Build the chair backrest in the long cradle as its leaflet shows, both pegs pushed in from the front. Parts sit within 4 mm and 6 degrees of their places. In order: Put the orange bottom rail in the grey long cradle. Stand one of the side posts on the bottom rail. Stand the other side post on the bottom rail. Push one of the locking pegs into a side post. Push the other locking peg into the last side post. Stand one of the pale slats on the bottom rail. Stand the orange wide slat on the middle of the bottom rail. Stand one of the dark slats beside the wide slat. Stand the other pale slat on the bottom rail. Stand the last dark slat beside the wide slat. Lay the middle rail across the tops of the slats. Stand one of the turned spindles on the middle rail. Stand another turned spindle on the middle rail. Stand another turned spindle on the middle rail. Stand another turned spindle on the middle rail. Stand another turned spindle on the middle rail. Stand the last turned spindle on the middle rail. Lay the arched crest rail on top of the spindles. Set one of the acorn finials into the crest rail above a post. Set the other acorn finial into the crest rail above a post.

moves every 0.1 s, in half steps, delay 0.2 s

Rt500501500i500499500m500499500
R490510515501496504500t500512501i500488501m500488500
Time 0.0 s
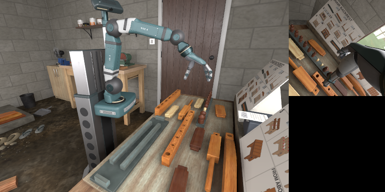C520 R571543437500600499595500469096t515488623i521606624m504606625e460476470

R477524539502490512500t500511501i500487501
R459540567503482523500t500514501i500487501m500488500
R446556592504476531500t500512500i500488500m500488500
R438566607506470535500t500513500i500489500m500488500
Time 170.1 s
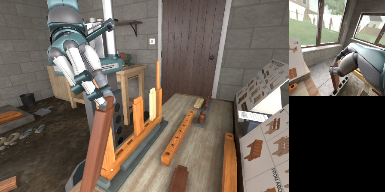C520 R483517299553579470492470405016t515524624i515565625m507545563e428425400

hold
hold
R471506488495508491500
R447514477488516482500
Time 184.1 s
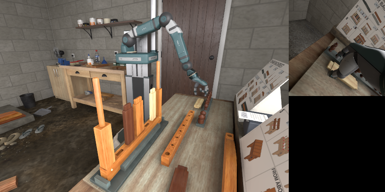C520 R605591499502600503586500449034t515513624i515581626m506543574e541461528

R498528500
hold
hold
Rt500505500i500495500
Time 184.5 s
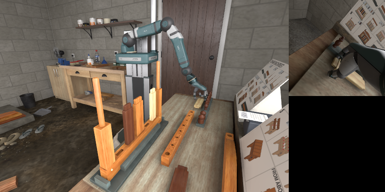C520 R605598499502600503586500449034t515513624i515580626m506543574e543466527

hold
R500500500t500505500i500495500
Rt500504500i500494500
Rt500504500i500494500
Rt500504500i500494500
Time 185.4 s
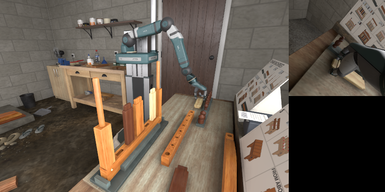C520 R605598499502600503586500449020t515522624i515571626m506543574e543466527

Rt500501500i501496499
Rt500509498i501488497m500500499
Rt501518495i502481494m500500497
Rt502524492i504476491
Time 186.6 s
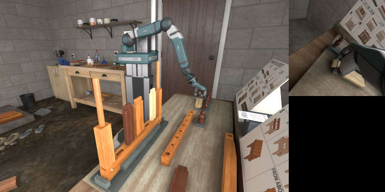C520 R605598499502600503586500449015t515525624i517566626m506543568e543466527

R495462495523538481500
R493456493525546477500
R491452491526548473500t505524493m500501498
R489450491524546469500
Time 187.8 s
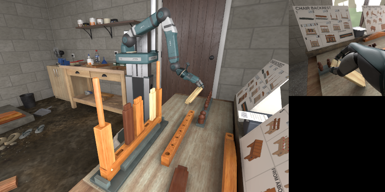C520 R601570494574565517523499403015t516525624i518566626m506544563e535453524

R479444475506518442500
R473426472503516444500
R442428462503518462500
R411440454505520480500t499524493
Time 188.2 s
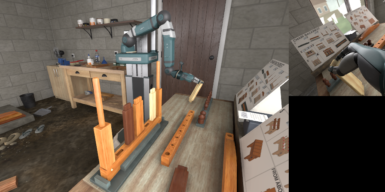C520 R598558489595529507507500400015t520525624i515566626m506545563e535458520

R390454449504522497500
R380464448505524507500
R376468447504526513500
R372468445506528513500
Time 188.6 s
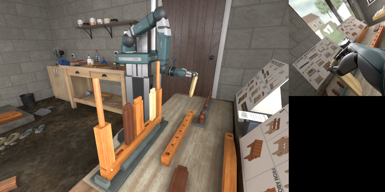C520 R579545479598518492492503400015t519525624i515566626m506545563e524448514

R372468445509528511500t499524492
R376470447509528511500
R383472450507528511500
R393476454507526511500
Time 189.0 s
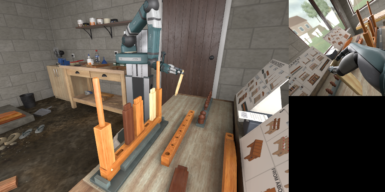C520 R552539467593527474472507404015t518525624i515566626m506545563e508436511

R416482463507520509500
R441486474505514505500
R468494486502508502500t499523493
hold
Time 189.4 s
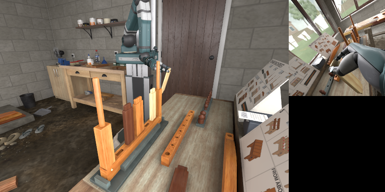C520 R533534459586534461456509411015t518525624i515566626m506545563e496428512

R496500497
hold
hold
hold
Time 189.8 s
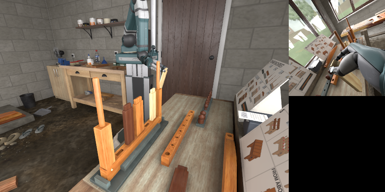C520 R530534457585534459454509412015t516525624i515566626m506545563e495428511

R495494507506496517500
R488488513512492532500
R486484516512490534500
R488488515511492528500
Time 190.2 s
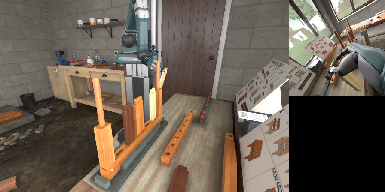C520 R529533458582542462455508411015t516525624i515566626m506545563e492423517

R495492507506494515500
R498496502503498506500
hold
hold
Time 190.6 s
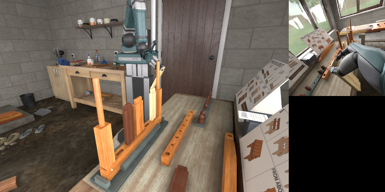C520 R527532461576557469458506409015t516525624i515566626m506545563e489417524

hold
B505500499
R500500500 B513500498
B523500497
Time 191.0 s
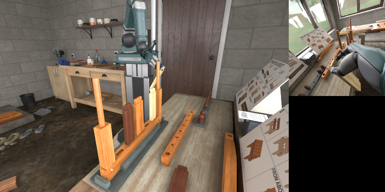C520 R527532461576557469458506409015t516525624i515566626m506545563e488417523

B532500495
B540500493
B548500492
B555500492
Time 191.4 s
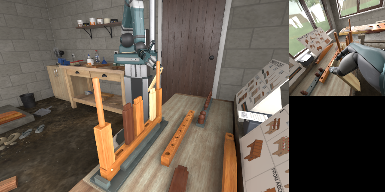C520 R521532451576557468457506410015t516525624i515566626m506545563e482417512

B560499491
B564499490
B568499491
B571499492
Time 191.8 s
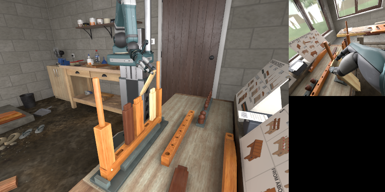C520 R507532428575557466455506411015t516525624i515566626m506545563e469417489

B571499491
B570499491
B568499491
B565500492
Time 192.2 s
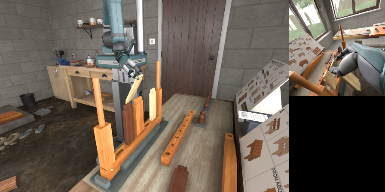C520 R490532400574557464453507412015t516525624i515566626m506545563e453417462

B561500493
B556500492
B549500492
B541500494
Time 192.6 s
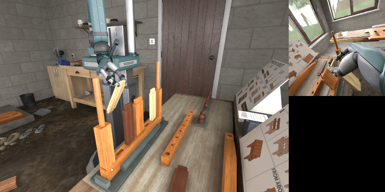C520 R473532376573557463451507413015t516525624i515566626m506545563e439417439

B533500494
Rt499523492 B524500496
B515500498
hold
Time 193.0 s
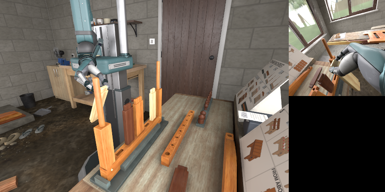C520 R462532361572557461449507414015t516525624i515566626m506545563e430417426

Rt502524492
hold
hold
hold
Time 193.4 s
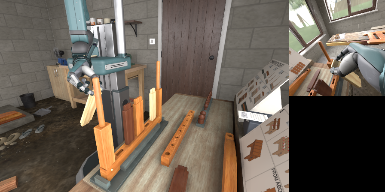C520 R461532359572557461449506414015t513525624i515566626m506545563e430417425

hold
Rt504523493
hold
hold
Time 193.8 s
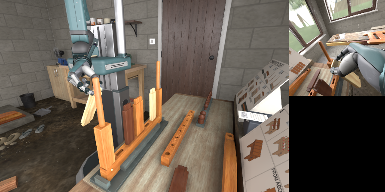C520 R461532359572557461449507414015t513525624i515566626m506545563e430417425

R511502491491502491500
R524504483483502478500
R540510473472504464500
R549514468468502455500
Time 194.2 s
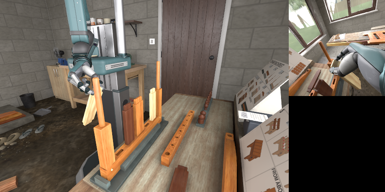C520 R463532358575552458449505414016t515525624i515566626m506545563e432421420

R549520466466500453500
R544524471469498458500
R529534482480498471500
R513538492490498485500
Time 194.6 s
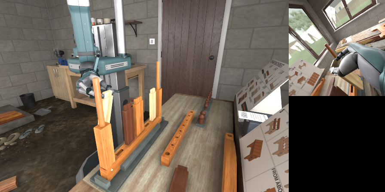C520 R473534350585517450449502414016t515525624i515566626m506545563e443442403

R502526498
hold
hold
hold
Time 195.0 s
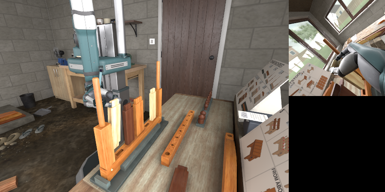C520 R476540349587504450450501413016t515525624i515566626m506545563e445452398

hold
R500502500500500498500
R500506500501500494500
R500510498501500492500
R500512498503500492500
